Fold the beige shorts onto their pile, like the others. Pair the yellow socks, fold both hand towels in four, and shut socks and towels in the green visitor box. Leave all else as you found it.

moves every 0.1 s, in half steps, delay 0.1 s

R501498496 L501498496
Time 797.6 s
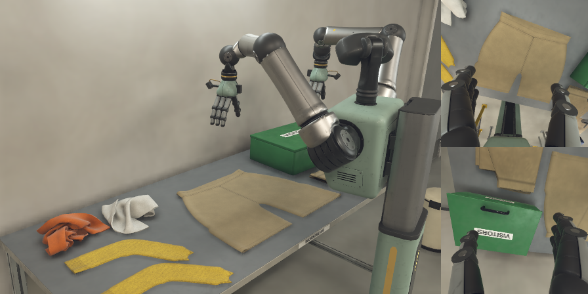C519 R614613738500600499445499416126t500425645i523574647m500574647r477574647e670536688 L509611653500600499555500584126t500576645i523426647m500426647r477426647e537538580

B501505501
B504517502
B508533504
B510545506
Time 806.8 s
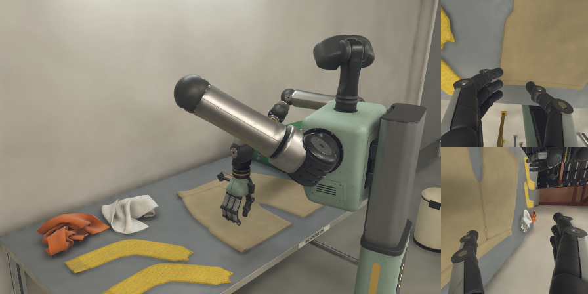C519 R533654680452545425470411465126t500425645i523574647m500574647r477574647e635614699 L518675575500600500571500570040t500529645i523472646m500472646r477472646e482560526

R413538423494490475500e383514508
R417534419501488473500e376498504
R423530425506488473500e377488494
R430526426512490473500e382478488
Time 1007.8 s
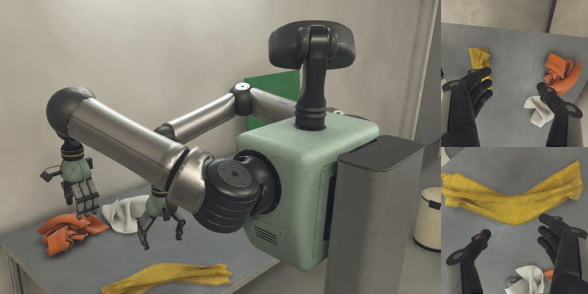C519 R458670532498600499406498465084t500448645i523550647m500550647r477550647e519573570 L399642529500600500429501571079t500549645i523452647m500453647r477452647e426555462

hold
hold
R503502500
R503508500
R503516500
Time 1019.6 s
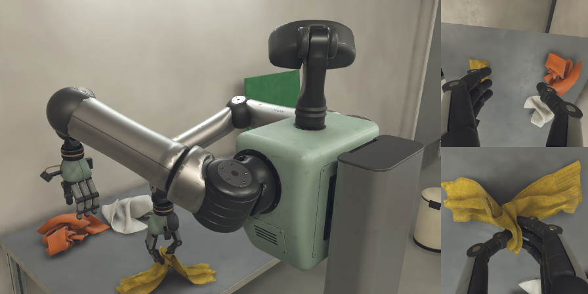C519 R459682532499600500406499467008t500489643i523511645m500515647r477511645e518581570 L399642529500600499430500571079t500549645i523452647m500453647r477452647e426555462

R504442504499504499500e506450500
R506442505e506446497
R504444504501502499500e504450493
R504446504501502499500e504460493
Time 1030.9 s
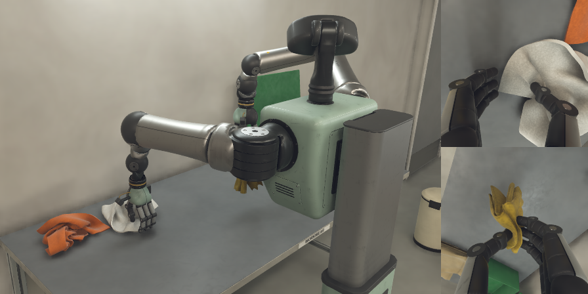C519 R525633639501600500401501510008t500489643i523511645m500515647r477509645e597543644 L429695597498600501427498569057t500537644i523464647m500463647r477464647e446586532

L501504499
L500504497
L500504497
hold
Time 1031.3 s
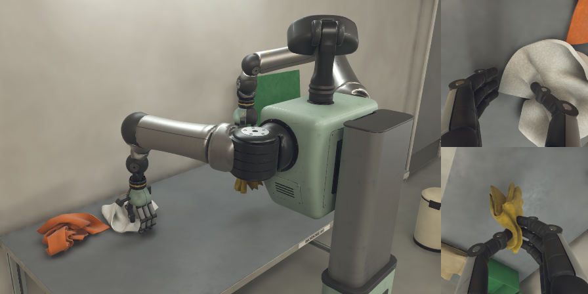C519 R525633639501600500401501510008t500489643i523511645m500515647r477509645e597543644 L429695597498600502427497569057t500537645i523464647m500463647r477464647e446587532

Lt500500501
hold
L501504499t500501501
hold
L501506496
L501504496
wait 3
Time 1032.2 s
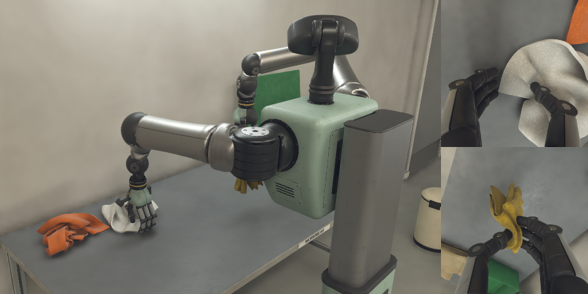C519 R525633639501600500401501510008t500489643i523511645m500515647r477509645e597543644 L429695597498600502427497569056t500537645i523464647m500463647r477464647e446587532

Lt500499501i500502500m500502500r500502500
L500504497t500498500i500501500m500501500r500501500
L499504499t500492499i500504499m500504499r500504499
Lt500486497i500508499m500508499r500508499
L500504500t500484497i500509499m500509499r500509499
L501504499t500485497i500508499m500508499r500508499
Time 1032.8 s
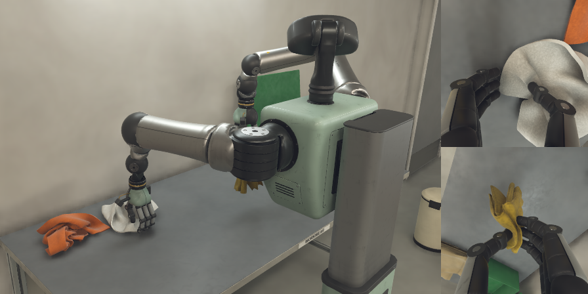C519 R525633639501600500401501510008t500489643i523511645m500515647r477509645e597543644 L428695598498600502427497569041t500528643i523470646m500470646r477470646e446587533

L501504499t500487498i500508499m500508499r500508499
Lt500490498i500507499m500507499r500507499
L500502497t500492498i500507499m500507499r500507499
L499504499t500493498i500506499m500506499r500506499
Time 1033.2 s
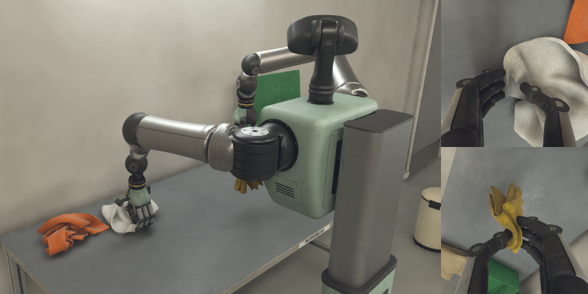C519 R525633639501600500401501510008t500489643i523511645m500515647r477509645e597543644 L428696598498600502427497569021t500517641i523478645m500478645r477478645e446587533

Li500505500m500505500r500505500
L500502500t500495500i500505500m500505500r500505500
Lt500496500m500504500r500504500
L501502499t500495500i500504499m500504499r500504499
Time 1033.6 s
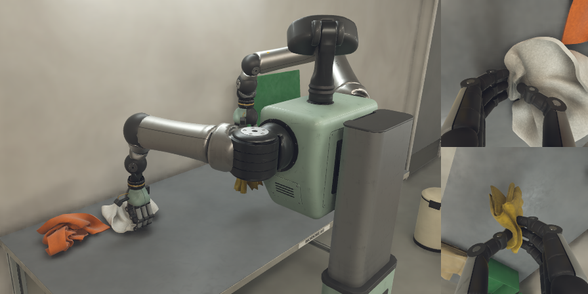C519 R525633639501600500401501510008t500489643i523511645m500515647r477509645e597543644 L427696599498600502427498569011t500512640i523484645m500483645r477484645e447588534

L500504500t500495499i500504499m500504499r500504499
L500504500m500504499
L500504500t500496500i500503500m500504500r500503500
Lt500496500i500503500m500505500
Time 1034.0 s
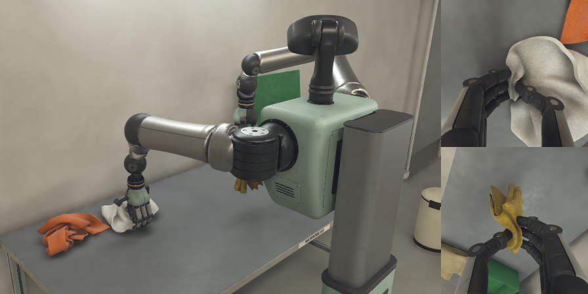C519 R525633639501600500401501510008t500489643i523511645m500515647r477509645e597543644 L427696599498600502427498568007t500509640i523487644m500484645r477487644e448588535

L500502500i500503500m500505499r500503500
L500504500t500495499i500504499m500506498
L500504500m500507498r500503499
L500504500i500504499r500503499
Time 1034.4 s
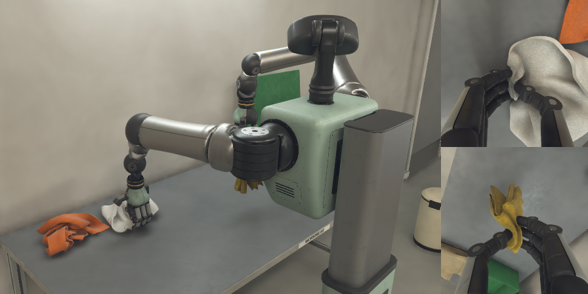C519 R525633639501600500401501510008t500489643i523511645m500515647r477509645e597543644 L426696599498600501427498568006t500508641i523488645m500484645r477489644e448588535

L499504501
Lt500495499
Lm500508498
hold
Lt500495498i500504499r500503500
Lm500509498
hold
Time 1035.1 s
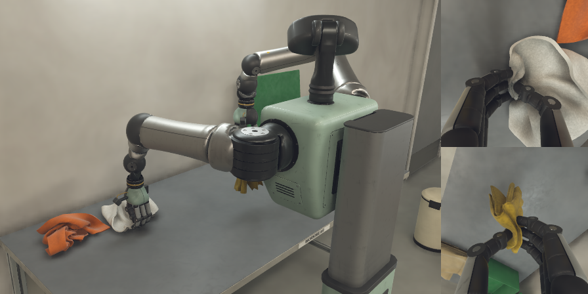C519 R525633639501600500401501510008t500489643i523511645m500515647r477509645e597543644 L426696600498600501427498568005t500507641i523489645m500484646r477490645e448588536

Lt500494498r500503499
L500504497i500504499r500503499
L501498499
L501496499501500501500m500510497r500503499
L504492498i500504499r500503499
L507476498503500503500t500493497i500504499r500503499
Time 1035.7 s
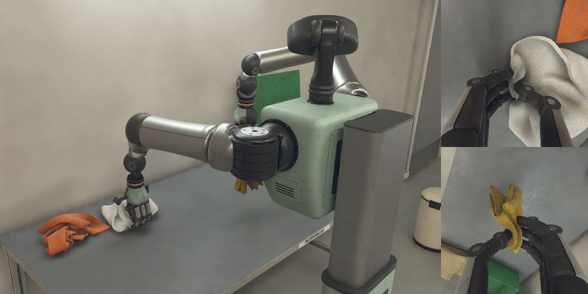C519 R525633639501600500401501510008t500489643i523511645m500515647r477509645e597543644 L426695600498600502427497568005t500507642i523490645m500484647r477492645e448588535

L510460498
L513448498503500503500i500504499m500510497
L516438501503500503500t500492497
L516430501503502503500r500502500
